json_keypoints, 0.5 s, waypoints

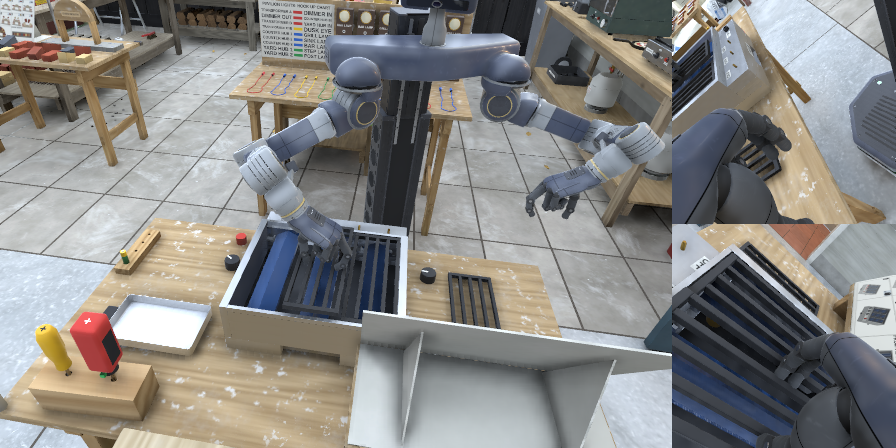R 468 -363 153, 4 -1 -100, 34 94 0, 52, tips 15 13 124, 24 80 125, 7 80 125, -10 42 56, -22 42 51. L 400 218 172, 0 0 -100, 34 94 0, 66, tips 15 -6 125, 24 -87 126, 6 -87 125, -10 -40 66, -21 -39 60. Base. Camera 1122 -487 761, -77 18 -61, 19 98 4
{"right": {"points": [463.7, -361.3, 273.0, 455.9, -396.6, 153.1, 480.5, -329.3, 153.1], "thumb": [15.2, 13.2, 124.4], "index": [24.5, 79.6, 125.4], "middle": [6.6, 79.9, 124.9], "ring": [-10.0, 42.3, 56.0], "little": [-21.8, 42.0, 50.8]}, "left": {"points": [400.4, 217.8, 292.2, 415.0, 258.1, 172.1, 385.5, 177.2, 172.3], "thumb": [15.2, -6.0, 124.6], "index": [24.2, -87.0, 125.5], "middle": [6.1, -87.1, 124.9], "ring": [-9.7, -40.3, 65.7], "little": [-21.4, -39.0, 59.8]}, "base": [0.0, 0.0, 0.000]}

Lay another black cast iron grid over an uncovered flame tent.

{"right": {"points": [458.3, -358.7, 265.5, 455.3, -388.2, 145.8, 474.8, -334.7, 145.6], "thumb": [18.3, 52.8, 112.9], "index": [22.5, 59.7, 121.4], "middle": [5.9, 61.2, 119.5], "ring": [-10.0, 42.5, 55.7], "little": [-21.3, 41.7, 50.8]}, "left": {"points": [399.9, 218.4, 292.2, 414.6, 258.7, 172.2, 385.1, 177.6, 172.3], "thumb": [15.4, -6.0, 124.6], "index": [24.2, -87.1, 125.5], "middle": [6.1, -87.3, 124.9], "ring": [-9.7, -40.3, 65.8], "little": [-20.9, -39.0, 59.2]}, "base": [0.0, -0.2, 0.000]}
